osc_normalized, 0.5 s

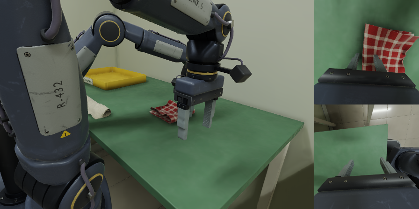R 343 -241 132, 0 0 -100, -99 -11 0, 80. L 559 23 27, -1 5 -100, -14 99 5, 44. Base. Camera 39 -515 340, 54 76 -36, 82 -57 3

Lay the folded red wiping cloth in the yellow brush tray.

[0.000, 0.000, 0.000, 0.000, 0.000, 0.000, -0.45, 0.003, -0.001, -0.074, 0.002, -0.002, -0.014, 0.92, 0.000, 0.000, 0.000]
